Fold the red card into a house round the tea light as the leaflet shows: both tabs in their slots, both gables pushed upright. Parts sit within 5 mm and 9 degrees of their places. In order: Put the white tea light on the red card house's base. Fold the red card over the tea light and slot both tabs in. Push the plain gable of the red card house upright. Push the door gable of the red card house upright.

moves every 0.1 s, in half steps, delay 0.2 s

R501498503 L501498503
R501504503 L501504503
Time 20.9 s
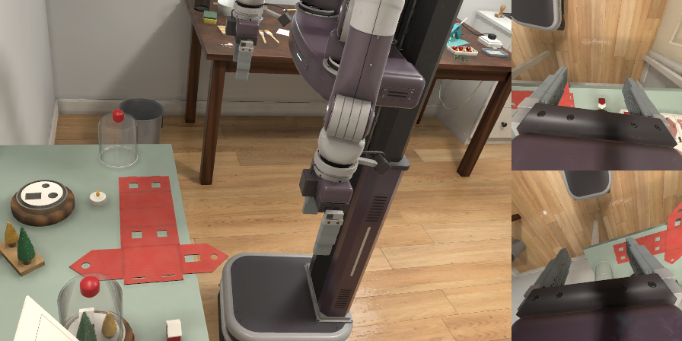C535 R508623533500600501510501400094e531507562 L547642414500600500510500401094e555524448

R501518503e499518497 L501516503e501520498
R501534503e501536498 L502532501e500536500
R501546503e499546497 L502544501e499546497
R501550503e497546494 L501548503e498548495
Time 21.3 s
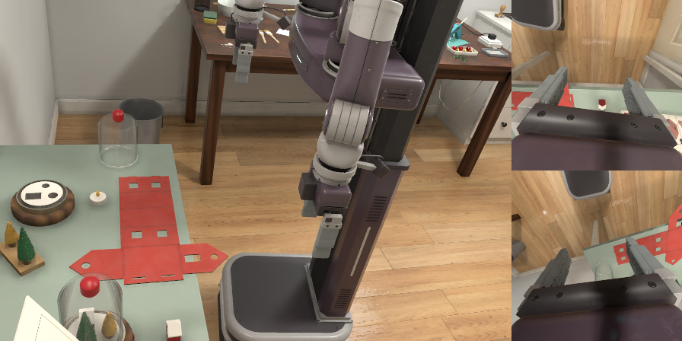C535 R508628533500600501510501400094e531511562 L547647414500600500510500401094e555528447

R502544501e497544496 L499544502e499544497
R502538501e502540501 L499538502e500542500
R499534502e503538504 L501534503e502538501
R501528503e505534507 L503528504e502534505
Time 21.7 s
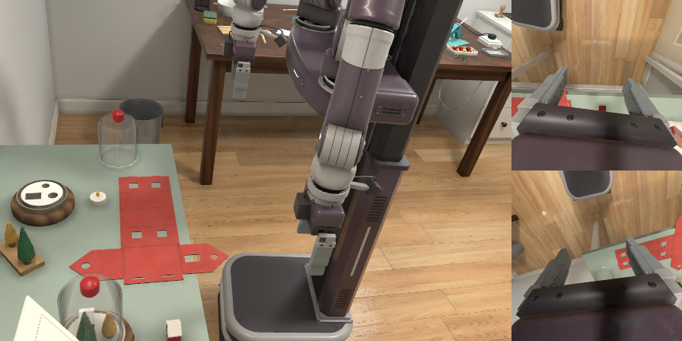C535 R508638533501600501510501400094e531521561 L547657414500600500510501401094e554538447

R501514503e506520506
hold
hold
hold
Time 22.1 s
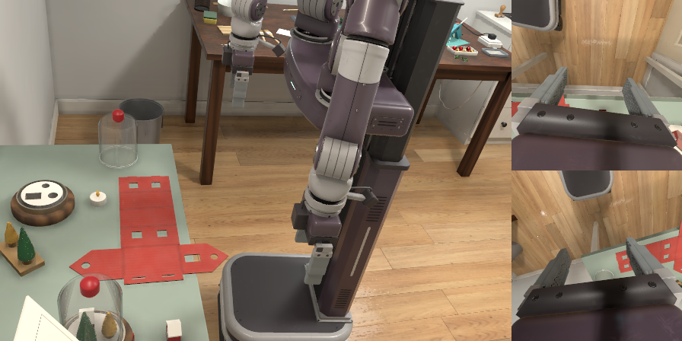C535 R508642533500600501510501400094e531526562 L547660414500600500510500401094e555542448

hold
R493500501498508499500 L491500500
R482502499497518501495 L481500497
R464504494496532500500 L467502493500502500500
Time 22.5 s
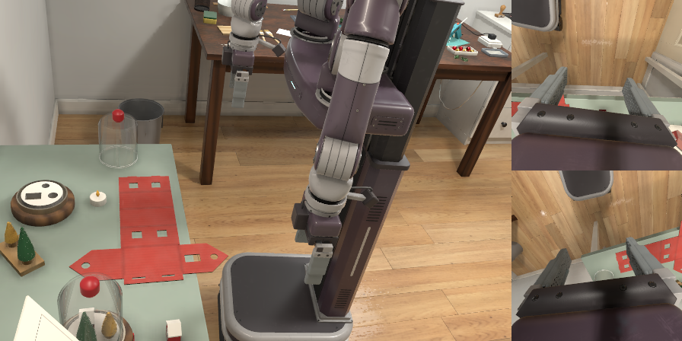C535 R507642533501600501507501400094e531526562 L546661414500600500510500401094e554543448

R448508492492546498495 L451504489500504500500
R430510494489560499500 L429506488500506500500
R418512496488570500495 L412508490499506502500
R410512501487574499500 L401510493499506502500
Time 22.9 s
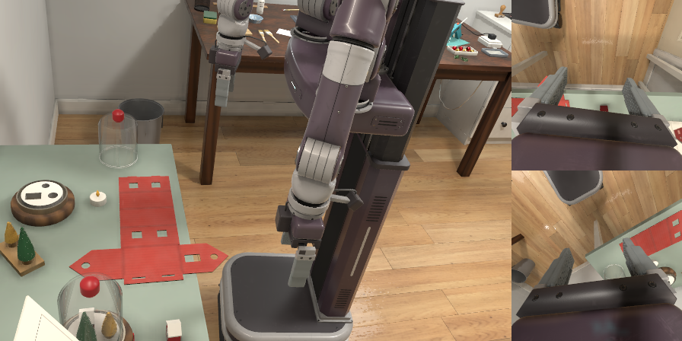C535 R496644532501600495474496404084e524529562 L536662412500600501508501400094e548546447

R409512507486574497495 L397510500499508502500
R408512513486574497500 L392510509499508502500
R406512521487574499495 L390510517499506502500
R407512528487574499500 L391512524499506502500
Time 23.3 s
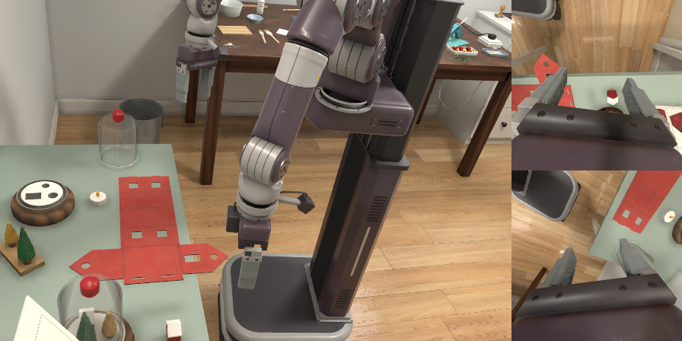C535 R476647533498599486426489434074e513535565 L513665411501600501502501400094e534551447

R405510535485574498495 L391512531499508502500
R406510542483574497500 L391512540499508502500
R407512549483574497495 L394512551501506503500
R407512556483572497500 L396512559501506503500
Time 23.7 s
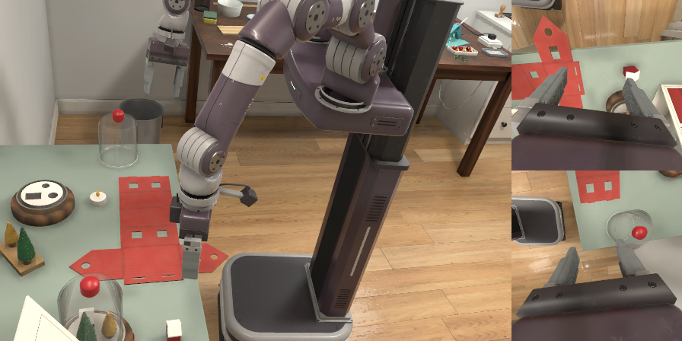C535 R455650540490597479402487485064e503541571 L489668418501600500497500400094e520558452

R411510562483572497495 L398512565498508503500
R413510571480572498500 L400514573499508502500
R415510574480570498497 L404514579501506503500
R427508569482562499500 L409514589501506503500
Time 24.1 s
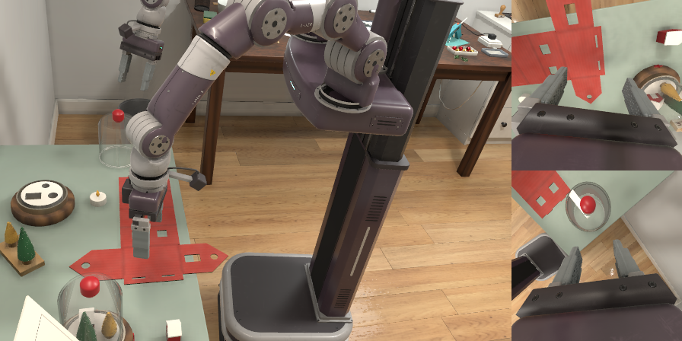C535 R436653553480594474409492540054e494548580 L466671432501600500492500400094e507565461

R443506562484550500500 L414514597501508503500
R463504546490534501500 L422514603501508503500
R480502528495522502500 L429514607499506502500
R493498512 L437514605499506502500
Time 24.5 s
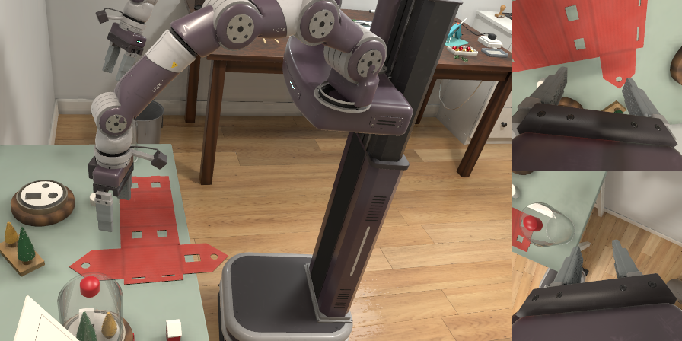C535 R423655566471592473430499572051e489553587 L447675453501600500487500401094e497573473

R500498504500502500503 L448514602501506503500
L462510589501506503500
R504498500500500500496 L472506571
L483504548502502501500
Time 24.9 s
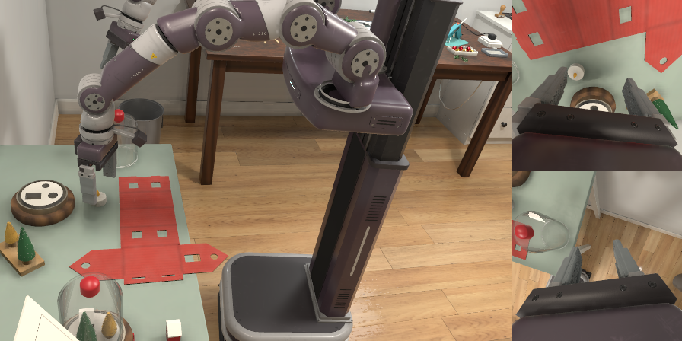C535 R421655568470591473434500575054e489553588 L436678474501600499482499402094e491580486

L492502527502502501500
L498500512
hold
hold
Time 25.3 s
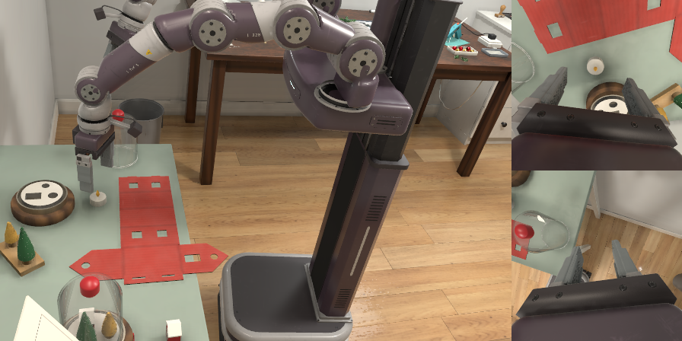C535 R422655568470591473434500575050e489553588 L433679481501600500481500402094e490582490

R502498501
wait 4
L504498500
R504496500 L506496501
hold
hold
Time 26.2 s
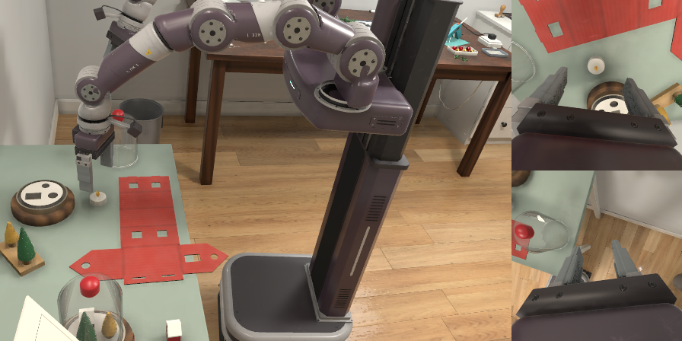C535 R422655568470591473434500575050e489553588 L433679481500600500481500402094e490582490

hold
hold
L502512501500500500492
L502528501500500500482
L502544501
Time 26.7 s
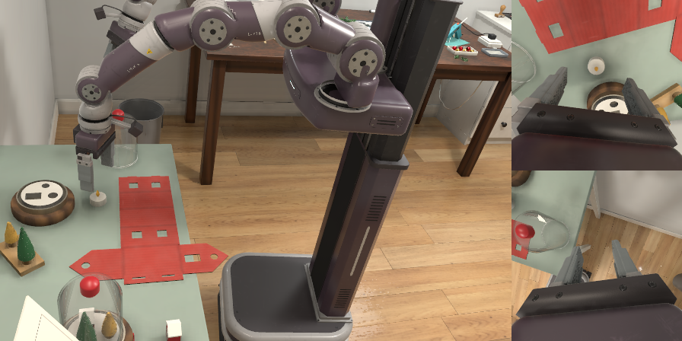C535 R422654568470591473434500575050e489553588 L433679481500600500481500402094e490583490

L503556504500500500496
L503556504
L502548501
L503534499
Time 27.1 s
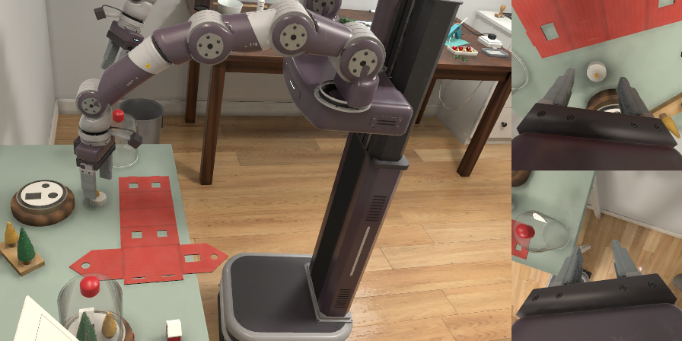C535 R422654568470591473434500575050e489553588 L434690482501600500481500402072e489594490

L503520499
L502508501
L502502501501500503503
hold
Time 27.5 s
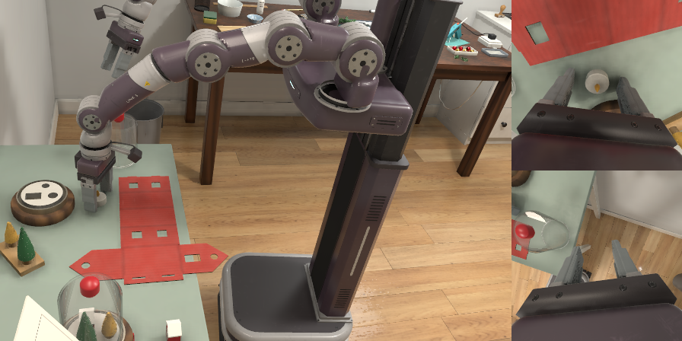C535 R422654568470591473434500575050e489553588 L434697482501600500481500402072e490599490

L504498500500500500460
L503496502500500500460
L502496501500500500460
L502498501500500500490
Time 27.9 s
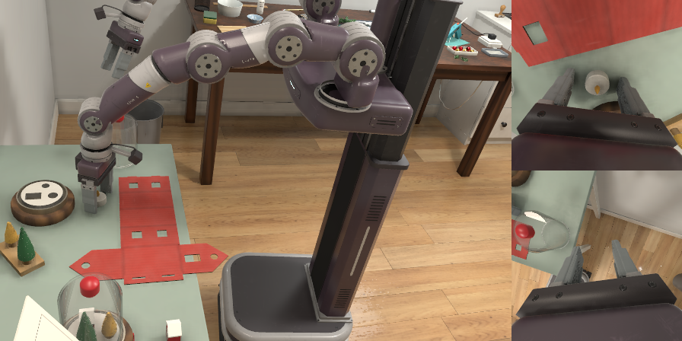C535 R422654568470591473434500575050e489553588 L434697482500600500481500402042e490599490

L503498499500500500490
L504498500500500500490
hold
hold
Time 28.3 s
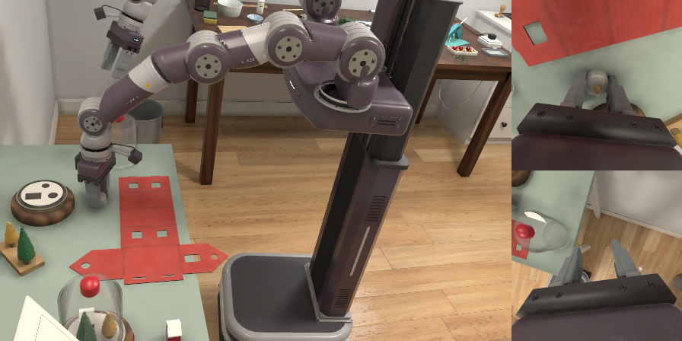C535 R422655568470591473434500575050e489553588 L433697482500600500481500402036e490599490

L502496501
hold
hold
hold
L502486501
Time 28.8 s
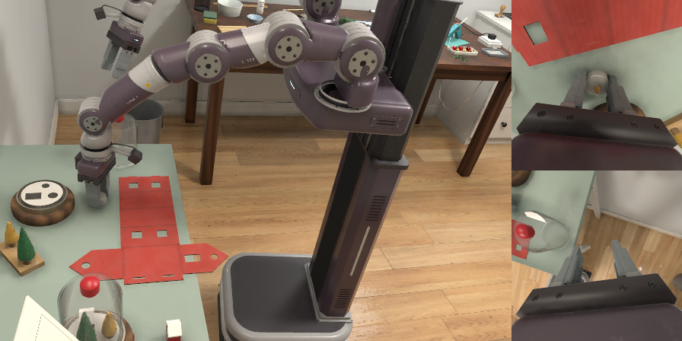C535 R422655568470591473434500575050e489553588 L433697482500600500481500402036e490599490

L503470502
L506446506
L509426509
L511410517500498500500
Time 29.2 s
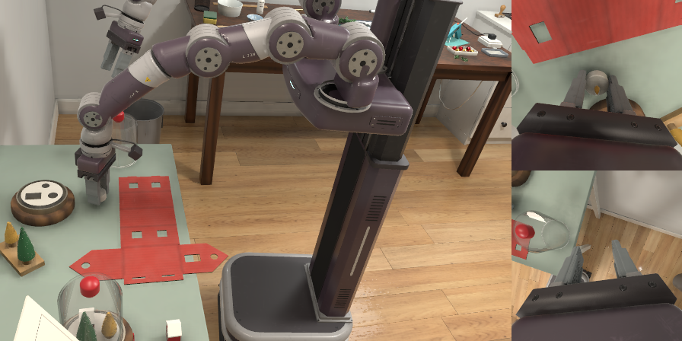C535 R422655568470592473434500575050e489553588 L434691482500600500481500402036e490592490

L516402525
L519400531499496497500
L522404535
L529414539501496498500
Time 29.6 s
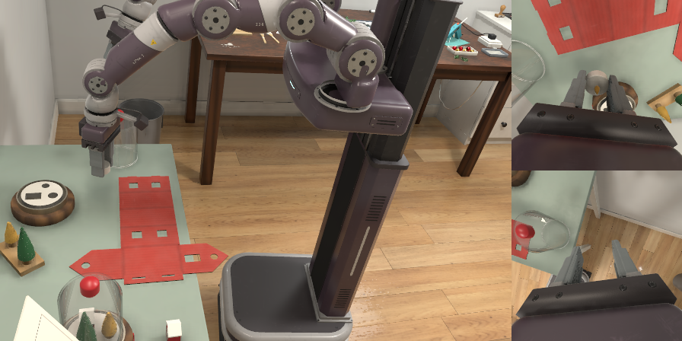C535 R422655568470592473434500575050e489553588 L436671487499600500483499401036e492572493

L539430542501494498500
L555452549501492498500
L571472553501492498500
L584488551501494498500
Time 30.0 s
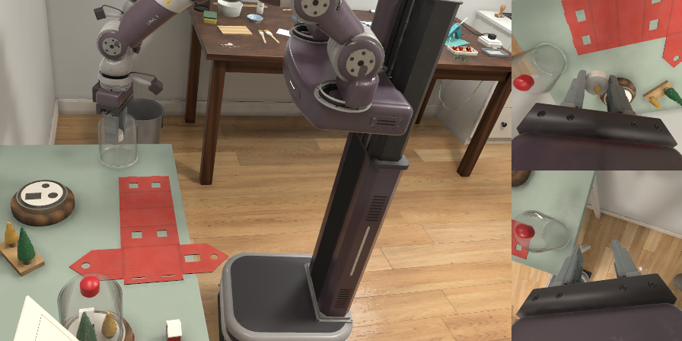C535 R422655568470592473434500575050e489553588 L445656496499600500487499401036e500555499

L589496545501494498500
L589498538501494498500
L579498530501494498500
L559498521
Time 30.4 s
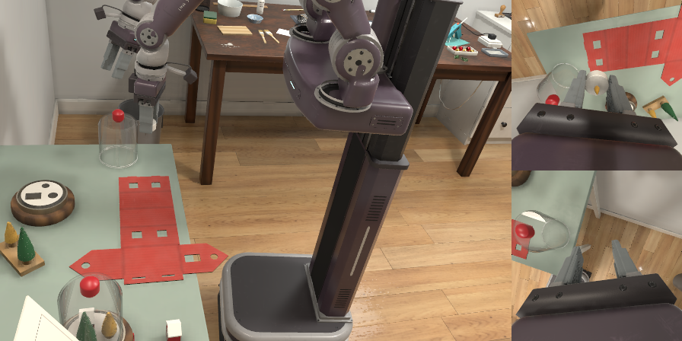C535 R422654568470591473434500575050e489553588 L463655506499600499492499400036e509544504

L537498511
L519500506
hold
hold
